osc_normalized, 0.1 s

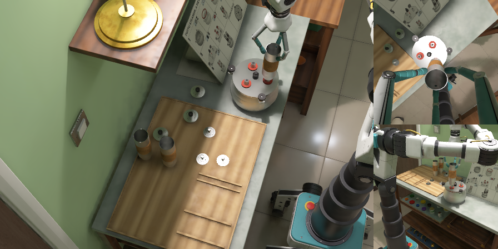R 378 -277 302, 0 0 -100, -97 -26 0, 47, tips 0 -29 199, 26 15 199, -26 15 199. Base. Camera 292 788 1747, 17 -44 -88, -96 -29 -4

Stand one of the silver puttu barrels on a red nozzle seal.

[0.002, 0.002, -0.028, -0.006, 0.003, 0.001, 0.63, 0.000, 0.000, 0.000, 0.000, 0.000, 0.000, 0.000, 0.000, 0.000, 0.000, 0.000, 0.000]
